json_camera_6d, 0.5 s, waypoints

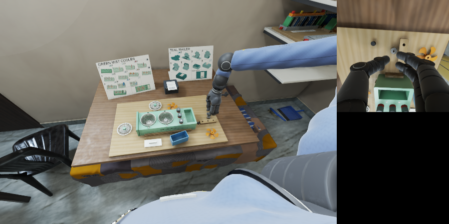R 288 -9 901, 1 64 77, 13 76 -64, 15, tips 0 -19 177, 15 18 178, -15 18 178. Base. Head -18 50. Camera 1588, 0 -64 -77
{"arm": {"position": [0.288, -0.009, 0.901], "rotation": [0.992, -0.104, 0.076, 0.128, 0.761, -0.636], "gripper": 0.015, "thumb": [0.000, -0.019, 0.177], "index": [0.015, 0.018, 0.178], "middle": [-0.015, 0.018, 0.178]}, "base": [0.000, 0.000, 0.000], "head": [-0.307, 0.867]}

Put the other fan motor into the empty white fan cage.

{"arm": {"position": [0.287, 0.017, 0.931], "rotation": [0.992, -0.104, 0.076, 0.128, 0.761, -0.636], "gripper": 0.014, "thumb": [0.000, -0.019, 0.176], "index": [0.015, 0.018, 0.178], "middle": [-0.015, 0.018, 0.178]}, "base": [0.000, 0.000, 0.000], "head": [-0.309, 0.867]}
